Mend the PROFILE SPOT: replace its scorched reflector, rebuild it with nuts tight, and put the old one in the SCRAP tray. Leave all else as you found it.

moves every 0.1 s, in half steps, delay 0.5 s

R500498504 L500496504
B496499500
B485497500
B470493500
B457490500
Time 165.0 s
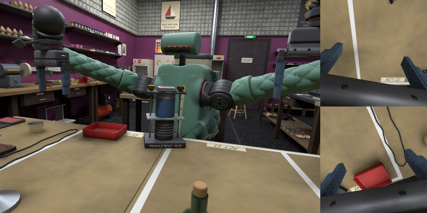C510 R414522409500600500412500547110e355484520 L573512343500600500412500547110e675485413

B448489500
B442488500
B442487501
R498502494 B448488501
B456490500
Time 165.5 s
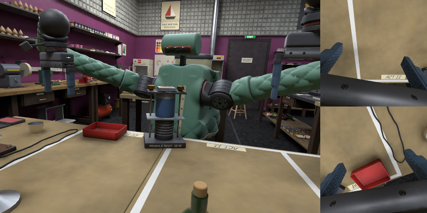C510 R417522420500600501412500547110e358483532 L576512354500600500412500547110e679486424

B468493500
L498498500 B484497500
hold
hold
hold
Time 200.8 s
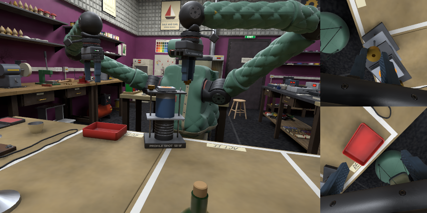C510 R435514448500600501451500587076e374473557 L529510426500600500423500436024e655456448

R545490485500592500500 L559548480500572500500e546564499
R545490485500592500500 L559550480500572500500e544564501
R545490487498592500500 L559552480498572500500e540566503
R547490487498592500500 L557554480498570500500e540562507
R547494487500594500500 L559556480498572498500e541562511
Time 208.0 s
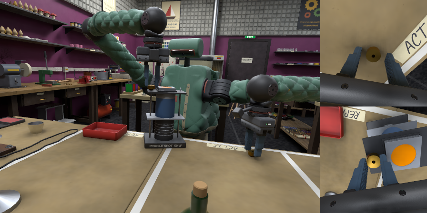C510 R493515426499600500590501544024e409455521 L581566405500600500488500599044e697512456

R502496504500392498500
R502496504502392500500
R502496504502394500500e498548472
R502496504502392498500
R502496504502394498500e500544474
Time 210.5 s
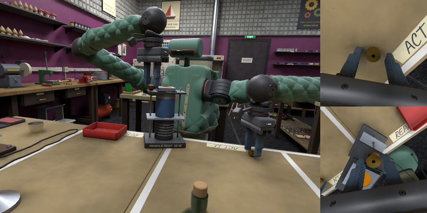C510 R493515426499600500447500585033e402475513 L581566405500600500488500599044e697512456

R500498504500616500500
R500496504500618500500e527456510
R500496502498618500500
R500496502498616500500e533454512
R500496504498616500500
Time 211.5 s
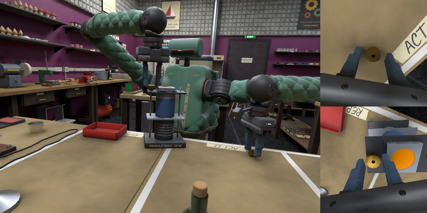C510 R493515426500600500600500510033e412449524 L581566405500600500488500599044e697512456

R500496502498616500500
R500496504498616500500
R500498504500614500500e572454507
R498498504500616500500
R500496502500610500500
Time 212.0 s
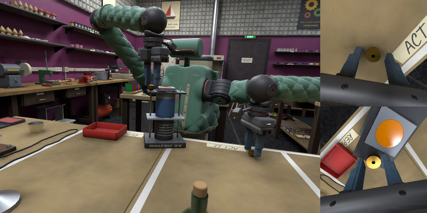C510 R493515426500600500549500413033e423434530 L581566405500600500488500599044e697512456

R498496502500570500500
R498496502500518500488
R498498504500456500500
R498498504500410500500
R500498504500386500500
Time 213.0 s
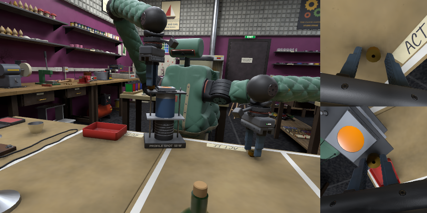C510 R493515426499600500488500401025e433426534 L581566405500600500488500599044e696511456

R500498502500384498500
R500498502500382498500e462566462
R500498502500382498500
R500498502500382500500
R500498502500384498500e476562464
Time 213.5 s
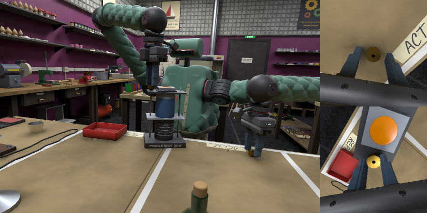C510 R493515426499600500574501433024e418440528 L581566405500600500488500599044e697511456

R502498502500382498500
R502498502500382498500
R502498502500380498500e482560467
R502498502500382498500
R502498502500382498500
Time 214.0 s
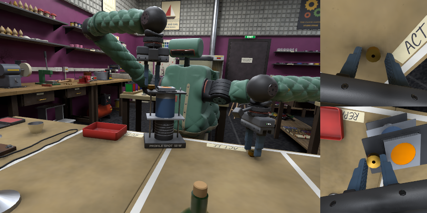C510 R493515427499600500595501532024e409455521 L581566405500600500488500599044e697512456

R502498502500382498500e492556469
R502498504500380498500
R502498504500384498500
R502498504502384498500e498550472
R502498504502382500500
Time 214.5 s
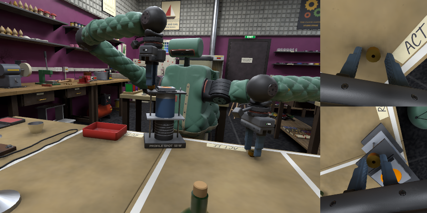C510 R492514426499600500519500598024e403468516 L581566405500600500488500599044e697511457

R502498504500384500500
R502498504500380498500e502550474
R502500504502388498500
R502500504500430500500
R500500504500472500500
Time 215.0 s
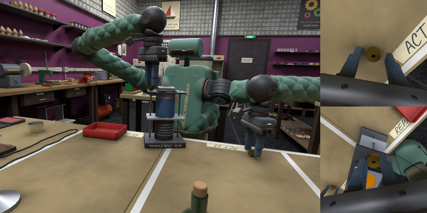C510 R493514426499600500423499564024e401479511 L581566405500600500488500599044e697511457

hold
hold
R500500504500548500510
R500500504500594498509e508474505
R500500504500616498500
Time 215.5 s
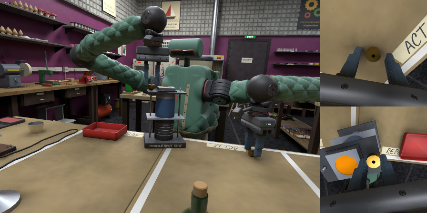C510 R493514426499600499401499485024e400486508 L581566405500600500488500599044e697512457

R500494504500616500500
R500496504500616500500e514464507
R500496504500618500500
R498496504498616500500
R498498502498616500500e515464509
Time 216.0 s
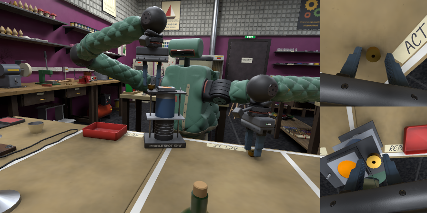C510 R493515426500600500407500538033e401481510 L581566405500600500488500599044e697512456

R498496502498614500500
R500496504500618500500
R500496504500618500500e521458509
R500498504498618500500
R500496504498618500500e527454512
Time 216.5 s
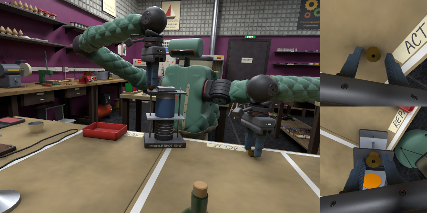C510 R493515426499600500477500597033e403471515 L581566405500600500488500599044e697512456

R500498502498614500500
R500496502500616500500e534454508
R500496504500614500500
R500496504498616500500
R500496504498618500500e541454511
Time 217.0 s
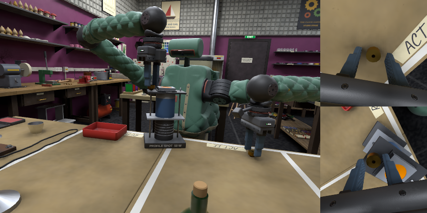C510 R493515426500600500580500559033e407458520 L581566405500600500488500599044e697512456

R498496502498618500500
R500496502500618500500e554450509
R500498502500618500500
R500496504500616500500
R498496504498616500500e565450510
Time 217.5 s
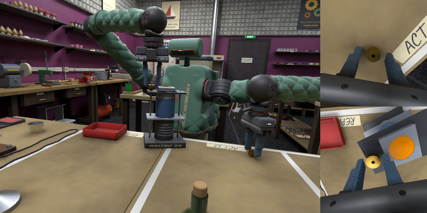C510 R493515426500600500591500459033e415444526 L581566405500600500488500599044e697511456

R498496504498616500500
R500496504500616500500
R500498502500610500500
R498496502500570500500
R498496502500518500488
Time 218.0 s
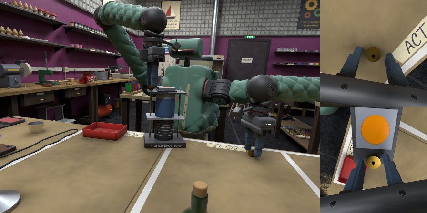C510 R493515426500600500519500402033e429429533 L581566405500600500488500599044e697511456

R496498504500456500500
R498498504500410500500
R500498504500386500500e434558462
R500498504500380500500
R500498504500380500495
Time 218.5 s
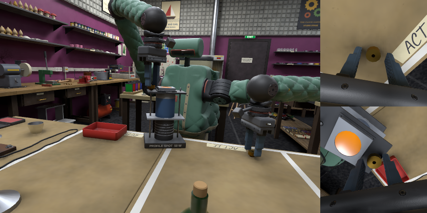C510 R493515426500600500440500420033e441420537 L581566405500600500488500599044e697511456

R500498504500384500500e446566460
R500498502500384500500
R500498502500384498500
R500498502500382498500e460566461
R500498502500382498500
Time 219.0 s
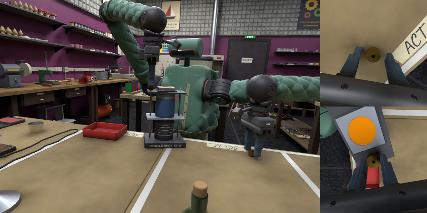C510 R493515426499600500521500402025e425432531 L581566405500600500488500599044e697511456

R500498502500382500500
R500498502500382498500e472564464
R502498502500382498500
R502498502500386498500
R502498502500384498500e482558467
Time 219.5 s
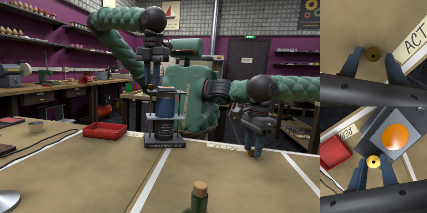C510 R493514426499600500598501480024e413447525 L581566405500600500488500599044e697512456

R502498502500380498500
R502500502500384498500
R502500502500382498500e488558469
R502500504500384498500
R502500504500382500500
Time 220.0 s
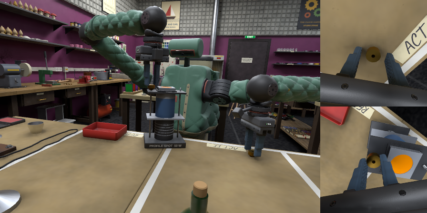C510 R493514426499600500573500569024e406461519 L581566405500600500488500599044e697512456

R502498504500380500500e496554472
R502498504500384498500
R502500504502382498500e500548474
R502500504502384500500
R502500504500382500500
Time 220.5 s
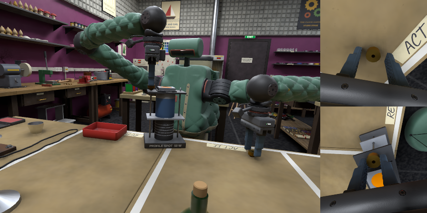C510 R493514426499600500465500594024e402473513 L581566405500600500488500599044e697512457

R502500504500392498500e502544476
R500500504502430498500
R500500504500472500500
hold
hold
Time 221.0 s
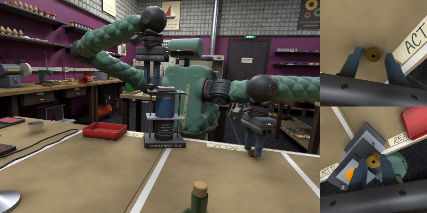C510 R493514426499600500401499516024e400484509 L581566405500600500488500599044e697512457

R500498504500500500500
hold
hold
hold
hold
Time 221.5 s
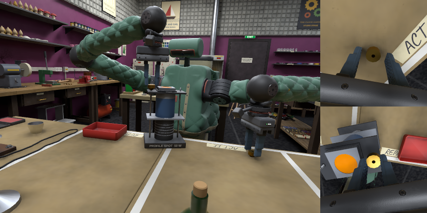C510 R493514426500600499401499484024e400487508 L581566405500600500488500599044e697512457

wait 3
R500498504500508500510
R500498504500542500509
R500498504500580500500
R500498502500602500500e510472505
R500496502500612498500
R500496504500614500500
R498496504498614500500e511464509
R498496502498618500500
R498496504498616500500e513464509
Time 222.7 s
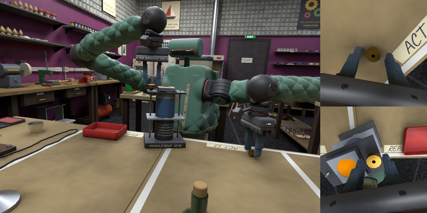C510 R493515426499600500403499523033e401482509 L581566405500600500488500599044e697512457

R500498504500618500500
R500498504500616500500e519460509
R500498502498616500500
R500494502498614500500e521458511
R500496504498618500500
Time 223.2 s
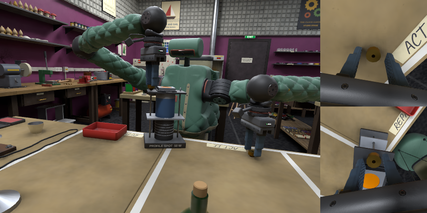C510 R493515426499600500471500596033e402472514 L581566405500600500488500599044e697511456

R500496504498616500500e527458510
R500498502500616500500
R500496502500618500500e533454510
R500496504498616500500
R498496504498616500500e539450513
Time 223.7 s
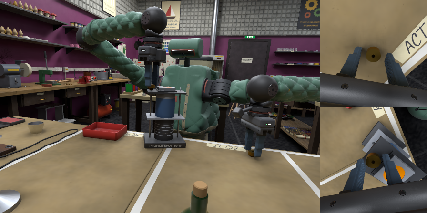C510 R493515426499600500569500572033e406459519 L581566405500600500488500599044e697511456

R498498504498614500500
R500496502500616500500
R500496502500616500500e554452509
R498496502500616500500
R500496504498616500500
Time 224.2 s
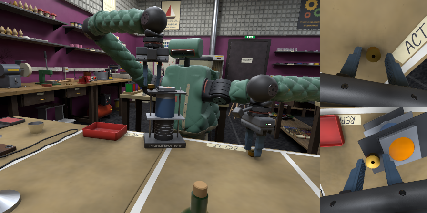C510 R493515426500600500593500464033e414445525 L581566405500600500488500599044e697511456

R500498504498616500500e567452510
R500498504500618500500
R500496502500614500500
R498496502500584500500
R498496504500536500488
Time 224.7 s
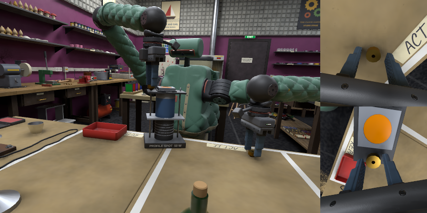C510 R493515426500600500526500403033e427431532 L581566405500600500488500599044e697511456

R498498504500474500500
R498498502500420500500
R500498504500390500500
R500498502500382500500e436562460
R500498502500382500495
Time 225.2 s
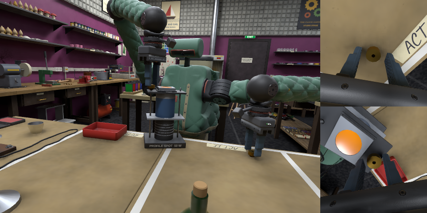C510 R493514426500600500440500420030e441421536 L581566405500600500488500599044e697511456

R500498502500382498500
R500498502500382498500e446568460
R500498500500380498500
R500498500498380498500e460566461
R500498500498382498500
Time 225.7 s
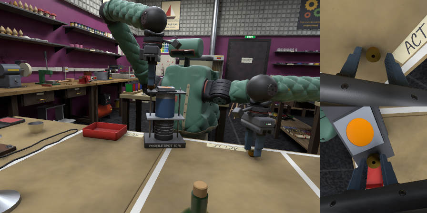C510 R493514427499600500514500401025e426432531 L581566405500600500488500599044e697511456

R500498500498378498500
R500498500500380498500e470564464
R502500500500382498500
R502500500498382498500
R502498500498382498500e480562467
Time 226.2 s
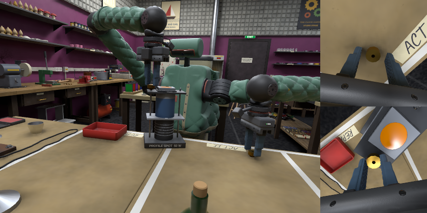C510 R493514427499600501593501462024e413447525 L581566405500600500488500599044e697512456

R502498500500380498500
R502498502500380498500e488558467
R504498502500382498500
R504498502500382498500e490556471
R502498502500382498500
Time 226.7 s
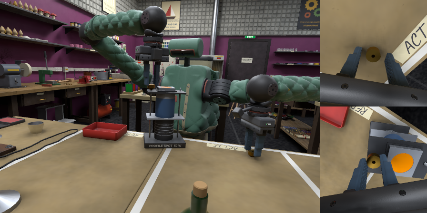C510 R492514427499600500578501563024e406461519 L581566405500600500488500599044e697512456

R502498502500384498500e494552474
R502498502500380498500
R502498504500380498500
R502498504500382498500e500550474
R502498504500382498500
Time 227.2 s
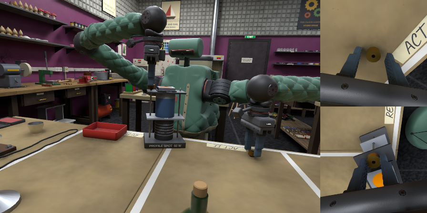C510 R492514426499600500473500596024e402473513 L581566405500600500488500599044e697512457

R502498504500382498500e504546474
R502498504502416500500
R502498504500460500500
hold
R502498504500498498500
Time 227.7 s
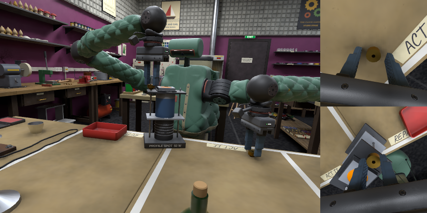C510 R493514426499600500405499532024e400484509 L581566405500600500488500599044e697512457

R500498504500500500500
hold
hold
hold
hold
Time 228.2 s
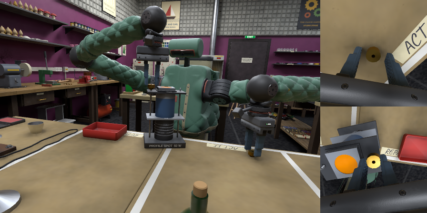C510 R493514426499600500401499486024e400487508 L581566405500600500488500599044e697512457

R500498504500544498510
R502498504500588498509
R502498504500610500500e510470505
R500498504500610500500
R498496504498614500500e509466509
R498498502498612500500
R498496502498610500500e514466507
R500498502500610498500
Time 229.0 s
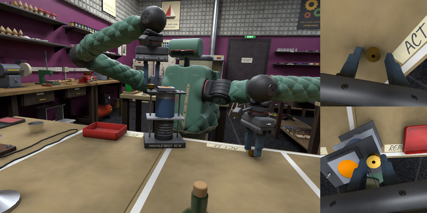C510 R493515426499600500406499535033e401483509 L581566405500600500488500599044e697512457

R500496504500612498500e515464509
R498496504498614500500
R500494504498610500500
R500496504500612500500e522462507
R498498502500612500500
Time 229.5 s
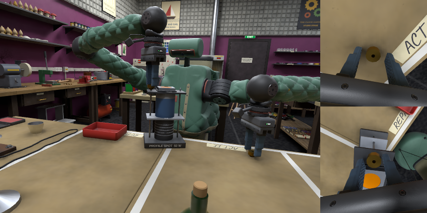C510 R493515426499600500472500596033e402473514 L581566405500600500488500599044e697511456

R500496502498614500500e527456510
R500498504498614500500
R500496504500612500500
R500498504500612500500e536456508
R500498502500614500500
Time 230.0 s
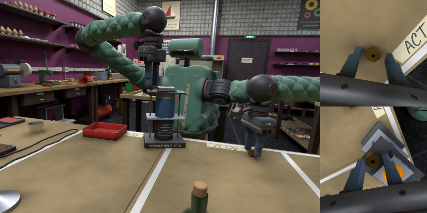C510 R493515426500600500567500575033e406461519 L581566405500600500488500599044e697512456

R498496502498614500500
R498496502498614500500e544452509
R500496504500612500500
R500496504500612500500
R498498504500610500500e557454510
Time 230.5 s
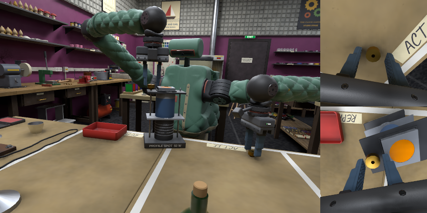C510 R493515426500600500598500482033e413448524 L581566405500600500488500599044e697512456

R500498504500612500500
R500496504500612500500
R500496502500606500500
R498496502500566500500
R498498502500518500488
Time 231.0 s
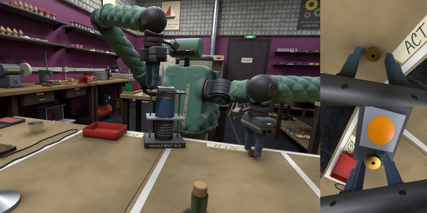C510 R493515426500600500535500406033e424433531 L581566405500600500488500599044e697512456

R498498502500458500500
R498498504500412500500
R498496504500392500500e446554464
R498496504500388500500
R500496502498388500500
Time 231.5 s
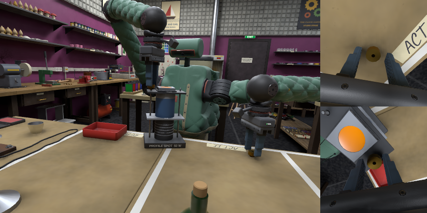C510 R493515426500600500458500409033e435424535 L581566405500600500488500599044e697512456

R500496502500386500495
R500496502500388500500e462562464
R500496500500388498500
R500496500500388498500
R500496500498386498500e470560466
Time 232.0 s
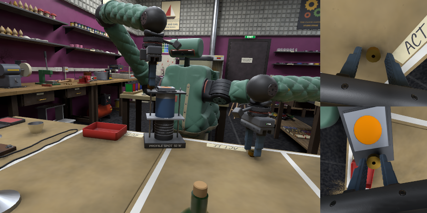C510 R493515427499600500546500411025e421437529 L581566405500600500488500599044e697511456

R502496500498388498500
R502496502498386498500
R502496500500386498500e480558467
R504496502500388498500
R504494502500390498500
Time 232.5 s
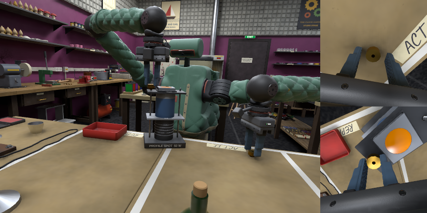C510 R493514427499600501598501482025e411451523 L581566405500600500488500599044e697512456

R504494502500386498500e488556469
R504494504500386498500
R504494504500386498500
R504494504500388498500e496550472
R504494504502388498500
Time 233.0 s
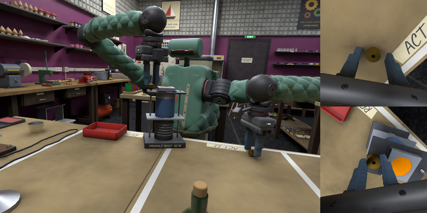C510 R492514426499600500567501575025e405464517 L581566405500600500488500599044e697512457

R506494504502388498500
R506494506502388498500e500546474
R504496506500386498500
R504496506500386498500
R502496504502388500500e504542476
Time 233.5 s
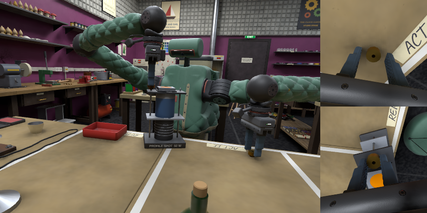C510 R492514426499600500470500595025e402475513 L581566405500600500488500599044e697512457

R502496504502394500500
R502496504502434500500
R502498504500474500500
hold
hold
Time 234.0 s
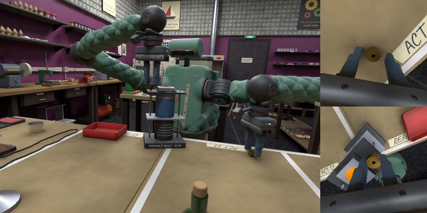C510 R493514426499600499403500525024e400485508 L581566405500600500488500599044e697512457

R500480504e510476501 L498476504
R498464500502504498500e515450509 L494454506
R487466487500518500500e516458505 L477434511
R476486470500532500500e514486495 L457422515500500500540
R461512451500544500500e513504487 L437418520500500500540
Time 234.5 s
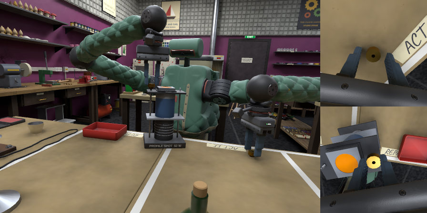C510 R493514426499600499401499484024e400488507 L581566405500600500488500599044e697512457

R454532441498554500500 L428420523500500498540
R452544439498558500500 L424424525500500498540
R454548441498558500500 L422426527500500500520e434434464
R458550443498554500500 L422430527e434434468
R458552443498554502500 L420430527e430434469
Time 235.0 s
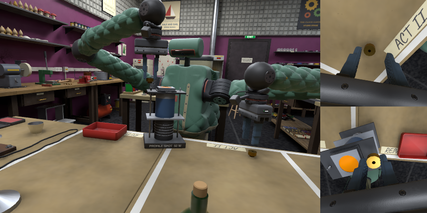C510 R490509422500600500400500500024e402480509 L575552407499600500488500599045e691503452

R456558443498554502500 L418432529e424438469
R456562443500554500500 L418436529e422442471
R457560445498552500500 L416438527e421442475
R459562447498550500500 L414438529e417444477
R459566447498550500500 L414440531e415446479
